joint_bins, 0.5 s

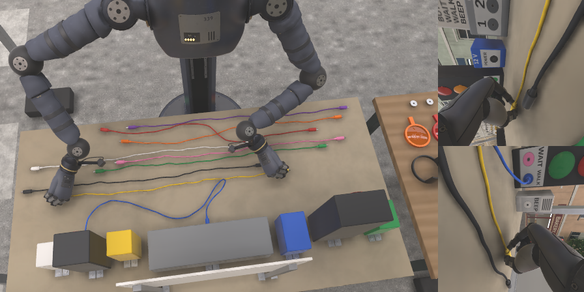R joints 41 71 -87 92 -11 -55 65, 487 -563 13, 10 -73 -68, 99 6 9, 1, tips 13 34 124, 17 57 125, 7 44 72, -10 40 64, -21 39 58. L joints 23 33 -65 103 -24 -98 44, 470 267 12, 5 73 -68, -100 -1 -9, 1, tips 13 -34 124, 16 -57 126, 6 -44 72, -10 -40 63, -21 -39 57. Torso joints 771. Base. Camera 867 -47 1274, -38 6 -92, 11 99 2

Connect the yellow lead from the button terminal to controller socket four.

135 150 130 159 125 142 102 1 128 121 131 126 136 132 128 128 125 128 128 125 128 128 126 138 141 119 160 134 132 103 0 126 137 133 126 118 133 128 128 124 128 128 124 128 128 126 128 128 128 128
